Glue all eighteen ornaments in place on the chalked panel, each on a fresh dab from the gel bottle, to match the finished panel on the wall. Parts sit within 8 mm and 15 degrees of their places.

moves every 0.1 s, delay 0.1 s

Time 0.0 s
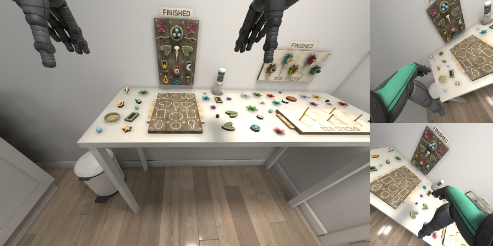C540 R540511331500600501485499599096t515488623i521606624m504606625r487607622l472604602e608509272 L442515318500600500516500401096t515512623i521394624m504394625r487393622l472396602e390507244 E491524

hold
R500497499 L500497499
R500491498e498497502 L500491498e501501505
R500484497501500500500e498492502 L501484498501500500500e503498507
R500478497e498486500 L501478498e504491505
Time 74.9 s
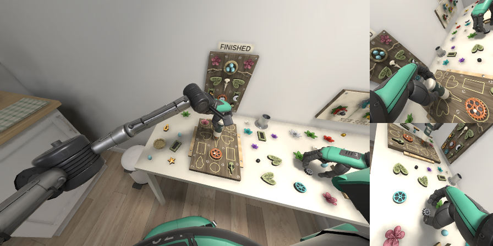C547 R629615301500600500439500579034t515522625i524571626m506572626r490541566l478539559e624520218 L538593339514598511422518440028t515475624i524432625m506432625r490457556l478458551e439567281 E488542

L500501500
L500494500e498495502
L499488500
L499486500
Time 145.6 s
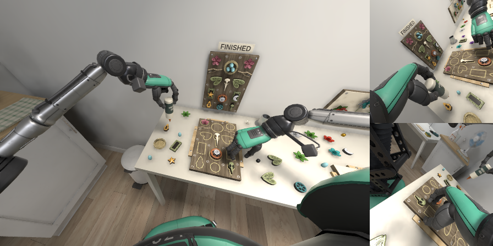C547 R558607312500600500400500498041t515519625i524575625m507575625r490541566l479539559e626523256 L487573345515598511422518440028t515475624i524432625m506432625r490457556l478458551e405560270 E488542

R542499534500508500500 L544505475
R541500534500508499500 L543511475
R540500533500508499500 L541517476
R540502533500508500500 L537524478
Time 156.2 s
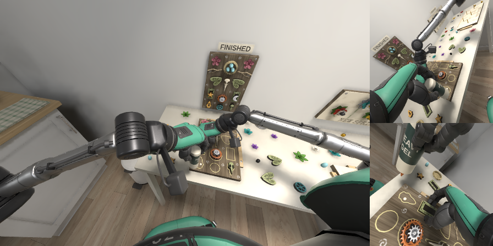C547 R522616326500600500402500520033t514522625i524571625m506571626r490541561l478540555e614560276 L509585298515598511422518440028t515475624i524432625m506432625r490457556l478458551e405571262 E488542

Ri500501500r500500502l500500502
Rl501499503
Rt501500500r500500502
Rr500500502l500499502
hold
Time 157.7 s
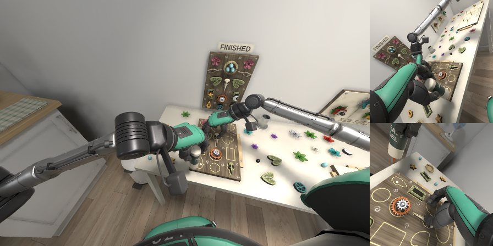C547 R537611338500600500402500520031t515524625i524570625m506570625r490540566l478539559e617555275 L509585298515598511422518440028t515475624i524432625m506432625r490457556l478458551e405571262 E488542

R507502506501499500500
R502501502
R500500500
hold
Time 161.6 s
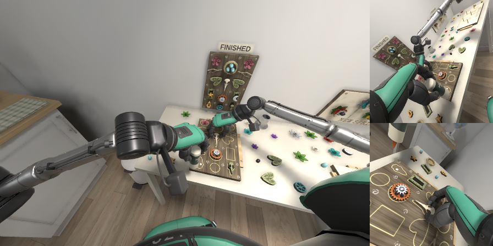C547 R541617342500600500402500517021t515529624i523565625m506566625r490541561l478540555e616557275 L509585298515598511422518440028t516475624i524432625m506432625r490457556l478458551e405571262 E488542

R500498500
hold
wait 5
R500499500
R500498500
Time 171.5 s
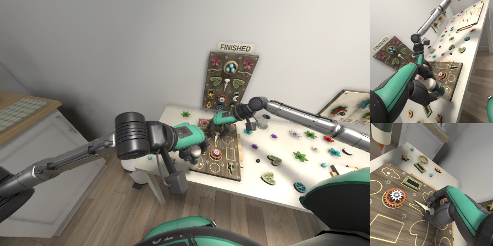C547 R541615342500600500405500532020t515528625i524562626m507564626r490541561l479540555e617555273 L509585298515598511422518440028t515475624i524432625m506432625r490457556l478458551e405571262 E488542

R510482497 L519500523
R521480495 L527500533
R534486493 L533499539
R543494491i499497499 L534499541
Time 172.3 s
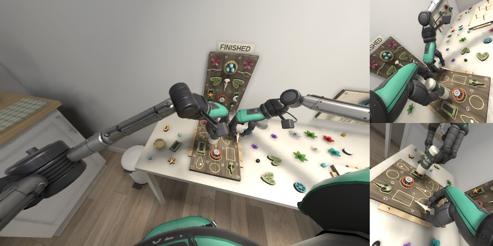C547 R565606337500600500405500532020t515528625i524562626m507564625r490541561l479540555e625534261 L532585326514598510422517440028t515475624i524432625m506432625r490457556l478458551e430568279 E488542

R526500494 L522514527
R516499496 L513516516
R507499498 L505514507
L501510503t501491498
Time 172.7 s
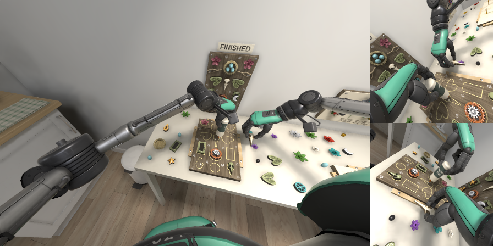C547 R577606334500600500405500531020t515528625i524562626m507564625r490541561l479540555e626526257 L541591338514598510422517440028t515475624i524432625m506432625r490457556l478458551e442567281 E488542

L500505500
L500500500
L500494500
L500488500e498492504
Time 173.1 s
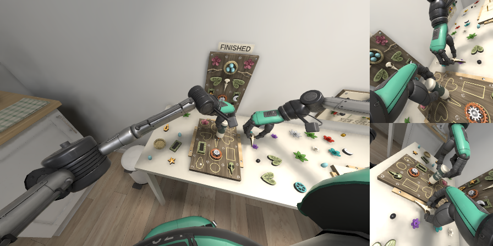C547 R578606334500600500405500531020t515528625i524562626m507564625r490541561l479540555e626526257 L542594339515598510422518440028t515475624i524432625m506432625r490457556l478458551e442568281 E488542

L500486499e497489505
L499487499e497489505
L499491500e499493503
Le500497501
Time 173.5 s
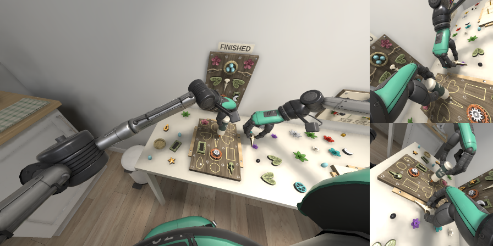C547 R577606334500600500405500531020t515528625i524562626m507564625r490541561l479540555e626526257 L542589339515598511422518440028t515475624i524432625m506432625r490457556l478458551e441564283 E488542

hold
hold
L498502502
L497504505
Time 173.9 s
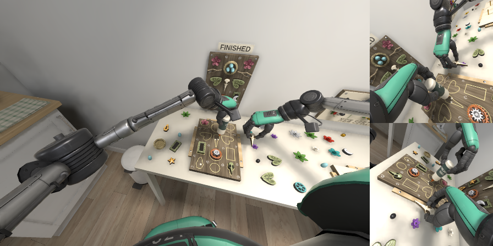C547 R577606334500600500405500531020t515528625i524562626m507564625r490541561l479540555e626526257 L542588339515598510422518440028t515475624i524432625m506432625r490457556l478458551e441563283 E488542

L497506505
L498507503
hold
hold
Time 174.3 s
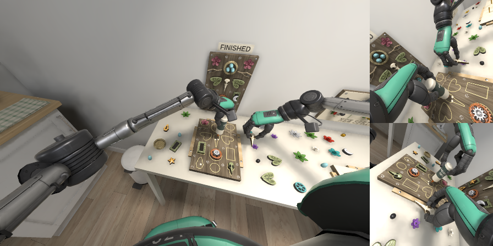C547 R577606334500600500405500531020t515528625i524562626m507564625r490541561l479540555e626526257 L541591341515598510422518440028t515475624i524432625m506432625r490457556l478458551e441564282 E488542

hold
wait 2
L499501500
L499503498
L499504497
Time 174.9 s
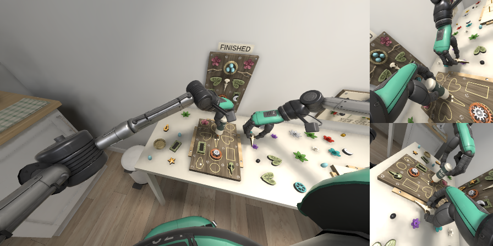C547 R577606334500600500405500531020t515528625i524562626m507564625r490541561l479540555e626526257 L541591341515598510422518440028t515475624i524432625m506432625r490457556l478458551e441564282 E488542

L499504499
L499505500
L500506500
L500505499
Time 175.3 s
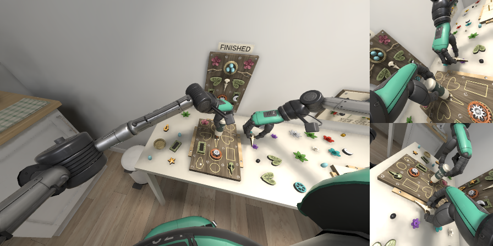C547 R577606334500600500405500531020t515528625i524562626m507564625r490541561l479540555e626526257 L540594340515598510422518440028t515475624i524432625m506432625r490457556l478458551e440565282 E488542

L500499500
L499499500
hold
hold
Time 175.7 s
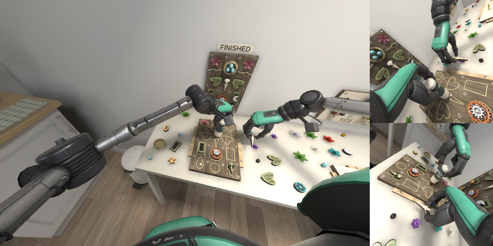C547 R577606334500600500405500531020t515528625i524562626m507564625r490541561l479540555e626526257 L540594340515598510422518440028t515475624i524432625m506432625r490457556l478458551e440566282 E488542

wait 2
L500498500
L500494500
L500488499
L500486499
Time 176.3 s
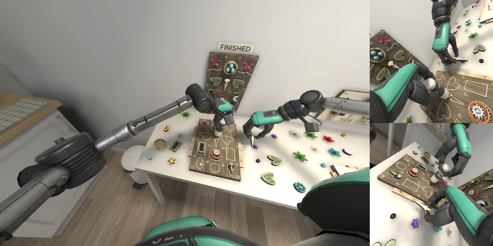C547 R577606334500600500405500531020t515528625i524562626m507564625r490541561l479540555e626526257 L540593340515598510422518440028t515475624i524432625m506432625r490457556l478458551e440566282 E488542

L500487499
L500491500
L500496500
L500499500
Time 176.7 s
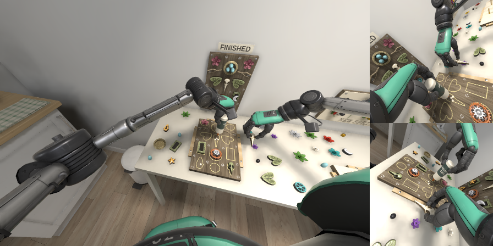C547 R577606334500600500405500531020t515528625i524562626m507564625r490541561l479540555e626526257 L540588340515598510422518440028t515475624i524432625m506432625r490457556l478458551e441564283 E488542

hold
R499499500 L499499500
R493499501500499500500 L495497501
R485500503500498500500 L490495502
R472500505500497500500 L480494505
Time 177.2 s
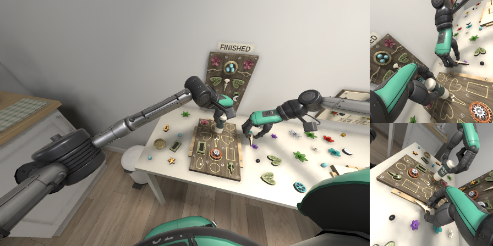C547 R575606335500600500405500531020t515528625i524562626m507564625r490541561l479540555e626526257 L539588341515598511422518440028t515475624i524432625m506432625r490457556l478458551e440563283 E488542

R460500508500496500500 L470493507
R453501510500495500500 L462493509
R450504511501494500500 L458495510
R453508510501494500500 L460497509
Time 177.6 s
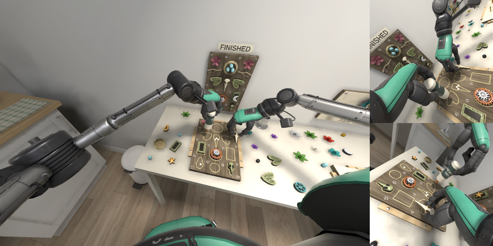C547 R558607338500600499403500524020t515528625i524562626m507564625r490541561l479540555e624539264 L525585344515598511422518440028t515475624i524432625m506432625r490457556l478458551e431563281 E488542

R459512508501495500500 L466498507
R471513506500497500500 L476499505
R483510503500498500500 L486499503
R493505501 L494499502
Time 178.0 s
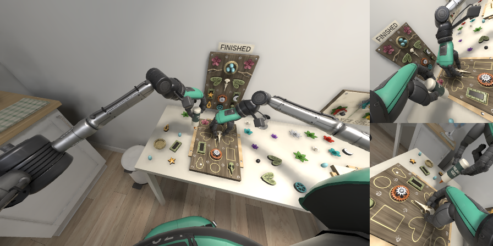C547 R542612341500600499402501518020t515528625i524562626m507564625r490541561l479540555e617556273 L512585346515598510422518440028t515475624i524432625m506432625r490457556l478458551e422564278 E488542

hold
hold
hold
hold
R500501499t500505498i500498499m500498499
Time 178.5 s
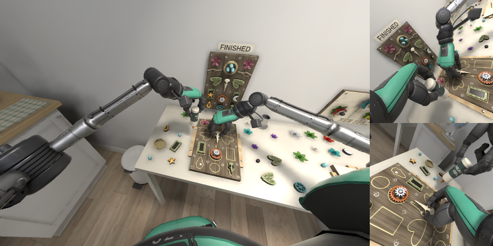C547 R541613342500600500402500517020t515528625i524562626m507564625r490541561l479540555e616557274 L511585347515598510422518440028t515475624i524432625m506432625r490457556l478458551e421564277 E488542

R500504498t500504499
R500507499m500499500r499500501l500500501
R500508499
R500507500t500503499i499499500r500500502l500499502
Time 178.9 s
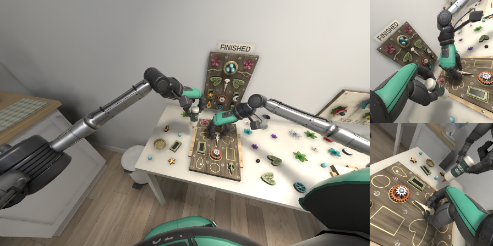C547 R541615341500600500402500517021t515527625i524562625m507564626r490541561l479540555e616558274 L511585347515598510422518440028t515475624i524432625m506432625r490457556l478458551e421564278 E488542

R500504500
R500502500
hold
Rr500500501
Rt500503500
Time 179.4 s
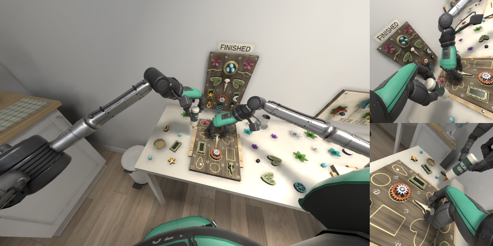C547 R541617341500600500402500517021t515527624i523563626m507564626r490541563l478539557e615559274 L511585347515598510422518440028t515475624i524432625m506432625r490457556l478458551e421564278 E488542

hold
hold
Rl501500501
hold
hold
R500499499
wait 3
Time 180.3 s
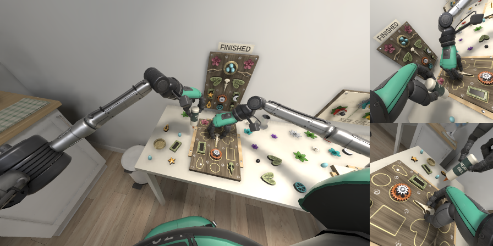C547 R541616341500600500402500517021t515527625i523563626m507564626r490541564l479539558e616558274 L511585347515598510422518440028t515475624i524432625m506432625r490457556l478458551e421564277 E488542

R500499500
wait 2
Rt500501500i500499500m500499500
Rt500501500i500499500m500500501
Rt500499500i500501500m500501500
Rt500498500i500502500m500502500
Rt500497500i500503500m500503500
Rt500498500i500503500m500503500
Rt500501499m500501499r500500501l500500501
hold
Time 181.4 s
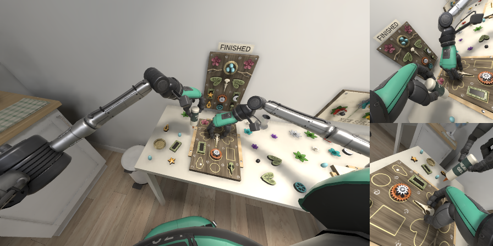C547 R541616341500600500402500517027t515524625i523566626m507568626r490541564l479539558e616558274 L511585347515598510422518440028t515475624i524432625m506432625r490457556l478458551e421564277 E488542

Rt500502500r500499501l500500501
Rr500499501
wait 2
R499493500 L495495498500498500500
R497486501t500498500i500502500m499502500 L490490497500497500500
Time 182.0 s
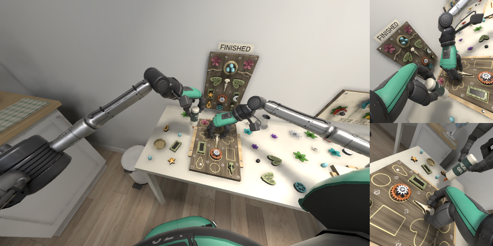C547 R541616341500600500402500517026t515526625i523567626m507568625r490540566l479539559e616558274 L511584347515598510422518440028t515475624i524432625m506432625r490457556l478458551e421564277 E488542

R485480503t500496500i500504500m499504500 L481484496500495500500e483492496
R471479507 L472480494500492500500
R459486510m500502500 L462480492500490500500
R452494512500501500500e471516527 L457484491500489500500
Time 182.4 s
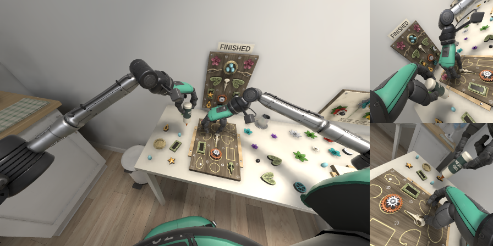C547 R532608343500600500402500517033t515523625i523571626m506571625r490540566l479539559e613560278 L501577344514598512428518433028t515475624i524432625m506432625r490457556l478458551e414561275 E488542

R450498513500502500500 L455490490500489500500
R450498513 L455494490499489500500
R449500512501501500500 L457498490499490501500
R449500513 L461499491500491501500
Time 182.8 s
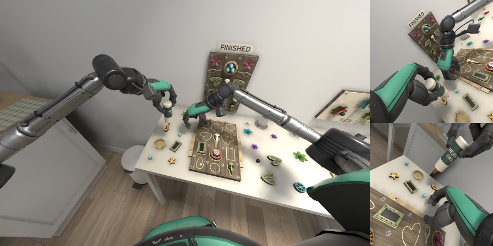C547 R511607349500600499402500519033t515523625i523571626m506571625r490540566l479539559e598567290 L481573340512598514441519422028t515475624i524432625m506432625r490457556l478458551e401560266 E488542

R450503513501501500500 L472499494500493500500
R451507513501502500500 L484500496499496500500
R455512512 L493500498
R461516510501501501500
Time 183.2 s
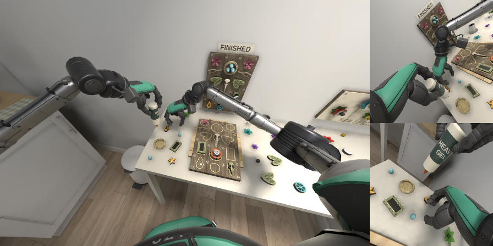C547 R489610354501600500402501521033t515522625i523571626m506571625r490540566l479539559e579570299 L471573338510598515448518417028t515475624i524432625m506432625r490457556l478458551e393560258 E488542

R473516507
R484511504501501501500
R494506502
hold
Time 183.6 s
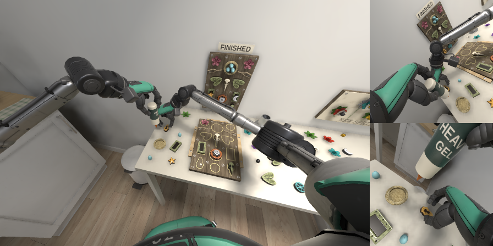C547 R478616357500600500402500522033t515522625i523571626m506571625r490540566l479539559e567572302 L471573338510598515448518417028t515475624i524432625m506432625r490457556l478458551e393560258 E488542

hold
R501500500500500500500
hold
L500499500
hold
